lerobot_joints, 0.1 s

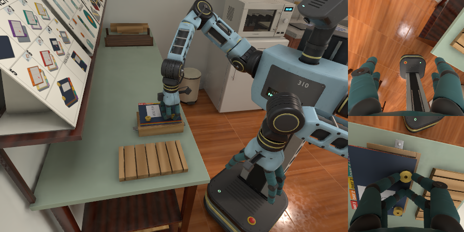R joints -29 131 17 113 -61 61 139, 434 -315 887, 1 0 -100, 30 95 0, 19, tips 19 -17 131, 19 17 131, -19 5 127, -19 -8 127. L joints 99 30 -82 87 -83 103 -32, 500 114 982, 0 0 -100, 0 -100 0, 112, tips 19 66 131, 19 -66 131, -19 -66 131, -19 66 131. Torso joints 602. Base. Camera 900 213 1449, -53 -57 -62, -76 65 6
{"right_j1.pos": -28.9, "right_j2.pos": 131.0, "right_j3.pos": 16.7, "right_j4.pos": 112.6, "right_j5.pos": -61.4, "right_j6.pos": 61.4, "right_j7.pos": 139.3, "right_grip.pos": 17, "right_thumb_x.pos": 18.9, "right_thumb_y.pos": -17.5, "right_thumb_z.pos": 130.8, "right_index_x.pos": 18.6, "right_index_y.pos": 17.2, "right_index_z.pos": 131.1, "right_middle_x.pos": -18.6, "right_middle_y.pos": 4.5, "right_middle_z.pos": 127.1, "right_ring_x.pos": -18.6, "right_ring_y.pos": -7.6, "right_ring_z.pos": 127.3, "left_j1.pos": 98.6, "left_j2.pos": 30.3, "left_j3.pos": -81.7, "left_j4.pos": 87.0, "left_j5.pos": -83.1, "left_j6.pos": 103.0, "left_j7.pos": -32.0, "left_grip.pos": 100, "left_thumb_x.pos": 18.6, "left_thumb_y.pos": 66.1, "left_thumb_z.pos": 131.0, "left_index_x.pos": 18.6, "left_index_y.pos": -66.1, "left_index_z.pos": 131.0, "left_middle_x.pos": -18.6, "left_middle_y.pos": -66.1, "left_middle_z.pos": 131.0, "left_ring_x.pos": -18.6, "left_ring_y.pos": 66.2, "left_ring_z.pos": 131.0, "t1.pos": 602.4, "forward.pos": 0.0, "left.pos": 0.0, "turn_left.pos": 0.0}

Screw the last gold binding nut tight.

{"right_j1.pos": -28.8, "right_j2.pos": 131.0, "right_j3.pos": 16.6, "right_j4.pos": 112.4, "right_j5.pos": -61.1, "right_j6.pos": 61.5, "right_j7.pos": 139.3, "right_grip.pos": 14, "right_thumb_x.pos": 18.9, "right_thumb_y.pos": -18.0, "right_thumb_z.pos": 130.8, "right_index_x.pos": 18.6, "right_index_y.pos": 17.3, "right_index_z.pos": 131.1, "right_middle_x.pos": -18.6, "right_middle_y.pos": 5.1, "right_middle_z.pos": 127.1, "right_ring_x.pos": -18.6, "right_ring_y.pos": -8.1, "right_ring_z.pos": 127.4, "left_j1.pos": 98.6, "left_j2.pos": 30.3, "left_j3.pos": -81.7, "left_j4.pos": 86.9, "left_j5.pos": -83.2, "left_j6.pos": 103.0, "left_j7.pos": -32.0, "left_grip.pos": 100, "left_thumb_x.pos": 18.6, "left_thumb_y.pos": 66.1, "left_thumb_z.pos": 131.0, "left_index_x.pos": 18.6, "left_index_y.pos": -66.1, "left_index_z.pos": 131.0, "left_middle_x.pos": -18.6, "left_middle_y.pos": -66.1, "left_middle_z.pos": 131.0, "left_ring_x.pos": -18.6, "left_ring_y.pos": 66.2, "left_ring_z.pos": 131.0, "t1.pos": 602.4, "forward.pos": 0.1, "left.pos": 0.0, "turn_left.pos": 0.0}
